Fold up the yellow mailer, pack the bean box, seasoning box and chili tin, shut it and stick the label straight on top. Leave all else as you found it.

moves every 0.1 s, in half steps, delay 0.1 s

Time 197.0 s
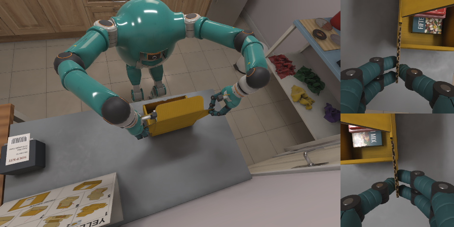C564 R496653304529595510522503403000t500492644i512506646m488507646e427623346 L570654329470595490460497592000t500507645i512494646m488493646e606620403

R498498528498560500500 L486498524500440498500
R500498536498570500500e448480524 L477498529498430500500
R506498539498576500500e460474524 L471496528498424500500m500521489
R514498541498584500500e477474521 L466498525498416500500
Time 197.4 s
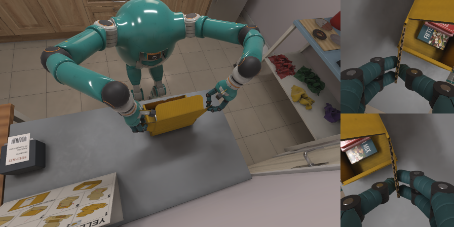C564 R495653309530595495479501402000t500492644i512506646m488507646e416619351 L567654334479595478425499566000t500507645i512494646m488493646e612616412

R520500538498586500500e496472516 L461498518498414502500
R527500533496584497500 L460498512498416502500
R530500529496580497500 L461498506496420499500e463460488
R531500523498574500500 L463500502496426499500e454460481
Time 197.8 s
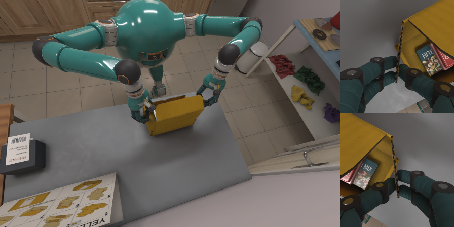C564 R499653316521595476425500434000t500492644i512506646m488507646e417613353 L560654337497595468400500508000t500507645i512494646m488493646e607609412

R530500517498568500500 L466498497498432500500
R527500510496554499500 L473498494498446500500
R519502505496538499500 L481500493496460499500
R514504498492522497500 L493502493490478498500
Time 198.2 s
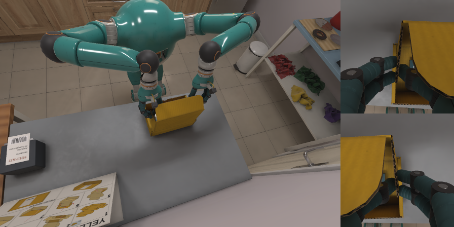C564 R504653320507594467403499477000t500492644i512506646m488507646e427608353 L554654336514594468408500460000t500507645i512494646m488493646e598604407

R513508494485508494500 L504506490484494496500
R513514492477500492500 L509512491477500492500
R512520490471500491500 L512518490471500491500
R512524490465500489500 L514522490465500491500
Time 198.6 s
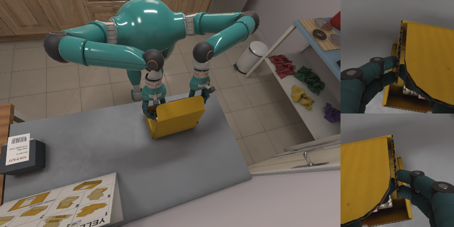C564 R507655318510588454402501481000t500492644i512506646m488507645e426609353 L555656334519588457410499457000t500507645i512494646m488493646e600604409

R512532490461500488500e490504500 L514530490461500488500
R511538494459500488500 L511536492459500488500
R511542496457498487500 L511540496457502487500
R507546497455496489500 L510544498458504485500e509520491
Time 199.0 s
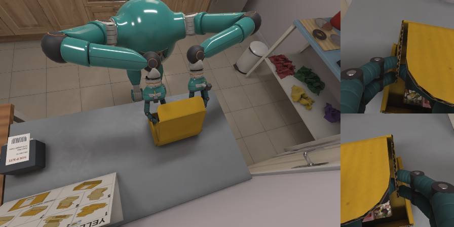C564 R509661316517570431402505480000t500492644i512506646m488507645e425611352 L558662332527570433409495458000t500507645i512494646m488493646e604607410

R504546499455494491500 L510544500458506483500
R500542498460490494500 L508540499462508482500
R498538498466490497500 L508536499468510483500
R496532497470490499500 L508530501474510482500
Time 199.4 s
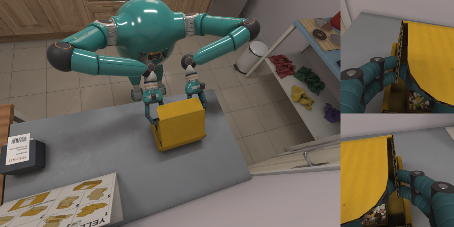C564 R510670315526542413404503472000t500492644i512506646m488507645e427619348 L561672332530541414406497466000t500507645i512494646m488493646e605614406

R496528497473492502500 L508524501480508483500
R498516500486494502500 L504514499489506490500
R500506498496498501500 L502504498i500519490m500520490
Rt500522487i500480489m500482491
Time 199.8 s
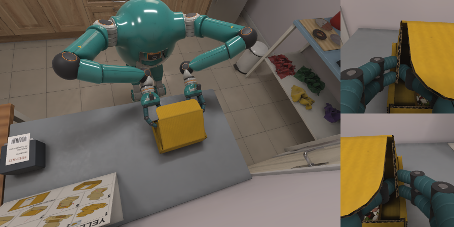C564 R510673315530531410405499468000t500492644i512506646m488506645e428623346 L562675332529531409405501470000t500507645i512494646m488493646e606618404

hold
Rt500517491i500485493m500486494
Rt500506497i500495498m500495498
Rt500499500i500501500m500501500
Rt500498500i500502500m500502500
Rt500497500i500503500m500503500
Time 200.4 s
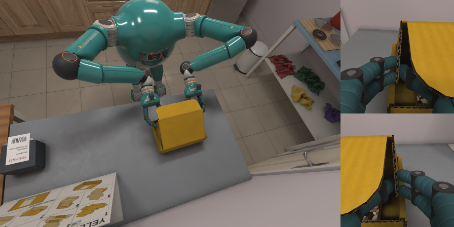C564 R510673315530531410405498468001t500490645i512508646m488508646e428623346 L562675332529531409405502470000t500507645i512494646m488493646e606618404

Rt500497500i500504500m500504500
Rt500487500i500514500m500513500
R500500500t500480501i500521500m500520501
Ri500519500m500519501
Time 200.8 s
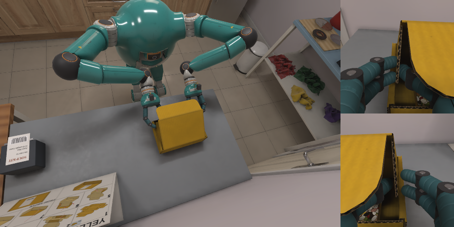C564 R510674315530531410405498468031t500475645i512523646m488523646e428623346 L562674332529531409405502470000t500507645i512494646m488493646e606618404

Rt500489500
hold
Rt500498500
hold
hold
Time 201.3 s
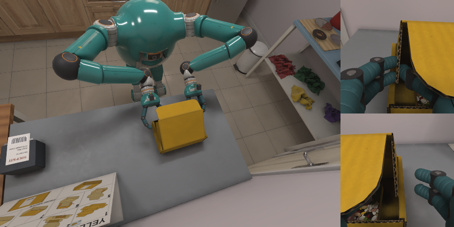C564 R510674315530531410405498468046t500467646i512531646m488531647e428623346 L562674332529531409405502470000t500507645i512494646m488493646e606618404

hold
Lt500477487i500520489
R500500502
R498498512
R495494521500502500500e510488504
R494490525
R490490525
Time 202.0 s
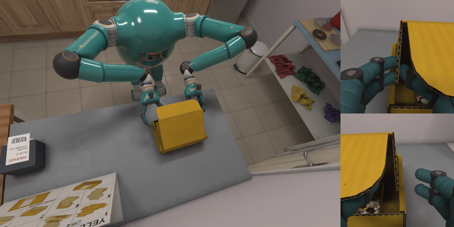C564 R508672319529531410405498469046t500467646i512531646m488531647e429621346 L562674332529531409405502470000t500508645i512494646m488494646e606618404

R480494511504498499500
R464496496512496500500
R446488484528492502500
R436476480542486502500
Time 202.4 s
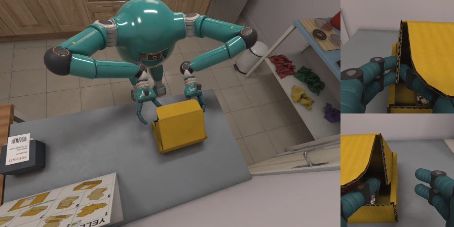C564 R501671318532541414406501466046t500467646i512531646m488531647e415619351 L562674332529531409405501470000t500508645i512494646m488494646e606618404

R448466482548484503500
R468460487550486506500
R483454489547482509500
R497450493538472518500
